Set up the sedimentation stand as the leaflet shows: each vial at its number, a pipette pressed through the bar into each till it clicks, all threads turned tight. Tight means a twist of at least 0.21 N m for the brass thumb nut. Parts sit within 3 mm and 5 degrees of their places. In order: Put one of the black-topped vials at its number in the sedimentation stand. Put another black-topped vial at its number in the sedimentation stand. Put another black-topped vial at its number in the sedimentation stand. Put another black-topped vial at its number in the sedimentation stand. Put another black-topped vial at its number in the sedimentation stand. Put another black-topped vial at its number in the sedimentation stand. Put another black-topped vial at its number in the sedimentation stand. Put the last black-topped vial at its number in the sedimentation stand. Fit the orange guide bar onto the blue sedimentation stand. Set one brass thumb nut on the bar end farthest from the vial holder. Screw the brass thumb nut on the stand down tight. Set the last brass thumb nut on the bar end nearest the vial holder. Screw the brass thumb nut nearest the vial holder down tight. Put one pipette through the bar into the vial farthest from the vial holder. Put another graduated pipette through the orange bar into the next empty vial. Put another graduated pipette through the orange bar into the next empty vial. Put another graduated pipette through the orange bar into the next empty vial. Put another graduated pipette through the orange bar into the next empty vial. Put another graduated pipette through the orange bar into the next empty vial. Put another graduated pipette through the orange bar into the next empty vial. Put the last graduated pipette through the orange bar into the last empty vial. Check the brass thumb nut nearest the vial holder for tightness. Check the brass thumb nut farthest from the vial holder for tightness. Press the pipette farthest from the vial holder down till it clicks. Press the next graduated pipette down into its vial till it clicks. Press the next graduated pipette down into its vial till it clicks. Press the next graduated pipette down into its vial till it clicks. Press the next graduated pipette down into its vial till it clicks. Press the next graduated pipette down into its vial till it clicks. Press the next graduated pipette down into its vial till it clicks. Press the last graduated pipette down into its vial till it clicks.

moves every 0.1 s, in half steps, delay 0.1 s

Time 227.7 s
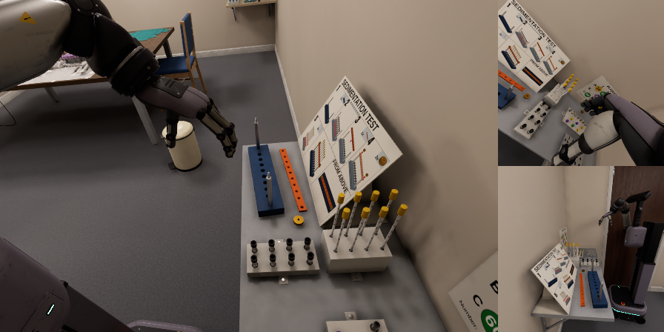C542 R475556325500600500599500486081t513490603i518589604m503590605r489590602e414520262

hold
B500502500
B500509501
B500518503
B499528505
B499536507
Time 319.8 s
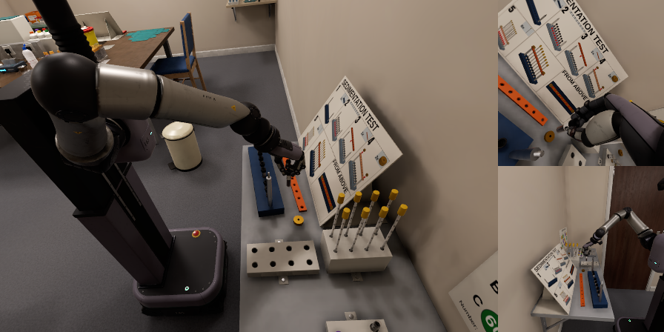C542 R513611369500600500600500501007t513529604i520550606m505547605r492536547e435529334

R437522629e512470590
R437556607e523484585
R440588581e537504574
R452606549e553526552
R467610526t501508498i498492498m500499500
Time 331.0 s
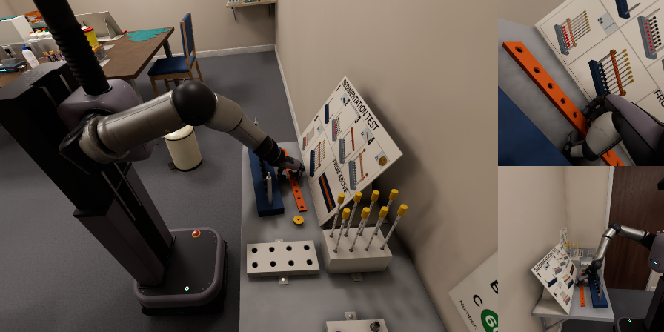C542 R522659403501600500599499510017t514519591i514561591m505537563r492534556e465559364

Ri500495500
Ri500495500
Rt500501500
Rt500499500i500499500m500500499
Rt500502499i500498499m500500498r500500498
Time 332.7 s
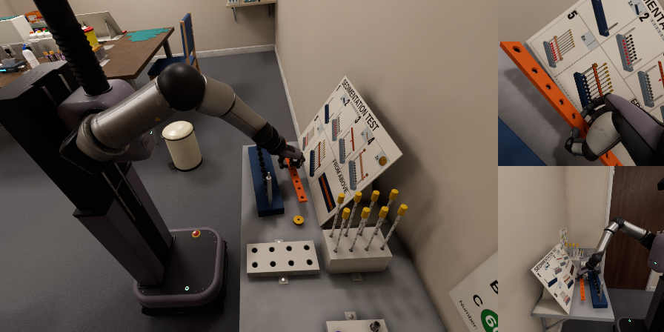C542 R522645403501600500599499510011t514523590i515555592m505537555r492534549e460548363

R462354499
R452354499
R443358501
R428368502500500503500t500505498r500501499e419434449
R413384503e417442450
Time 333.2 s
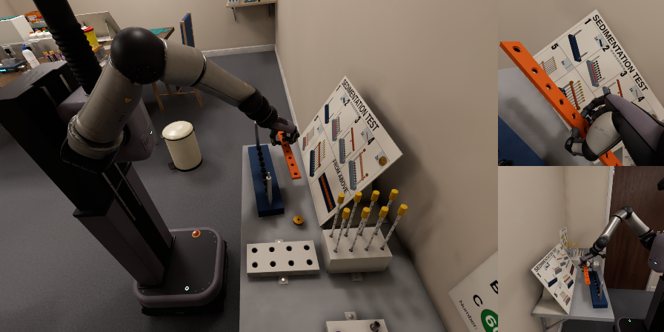C542 R514615403501600500599499510011t514523590i515555592m505538553r492535547e444528356

R408426503e426452463
R413474501e443464486
R438518501e471480506
R464544502e494492521
R486552502e511502528
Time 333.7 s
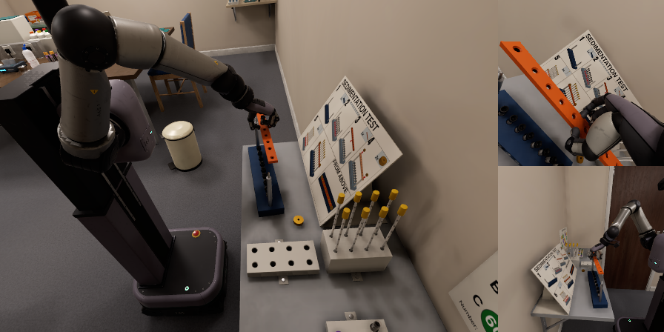C542 R499606403500600500599500510011t514523590i515555592m505538553r492536547e434521353

R496550501e517506525
R497534503e514506519
Re509504511
R498508501
hold
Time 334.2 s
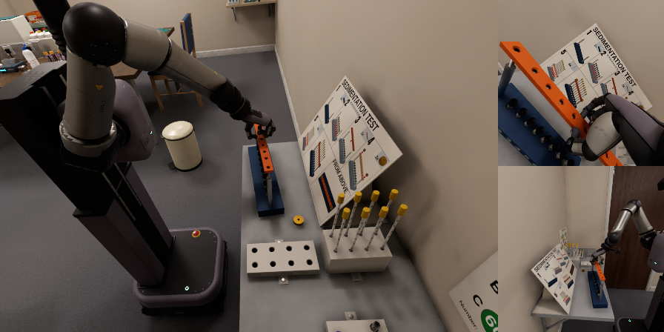C542 R498613403500600500599500510011t514523590i515555592m505538553r492536547e436522357

hold
hold
hold
R498502501500500497500
R498508501499500496500
R498512501
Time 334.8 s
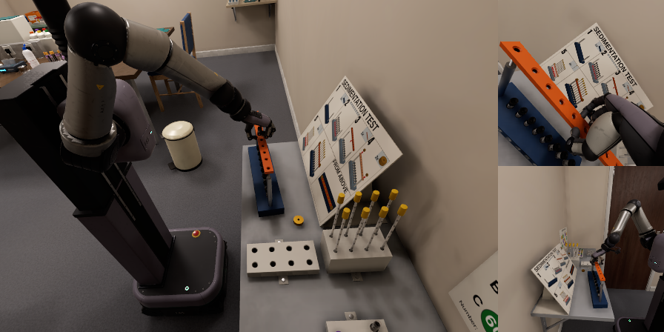C542 R498614403500600500599500510011t514523590i515555592m505538553r492536547e436522357

R500514503499500496500
R500514503
R498516501
R498516501
R498516501
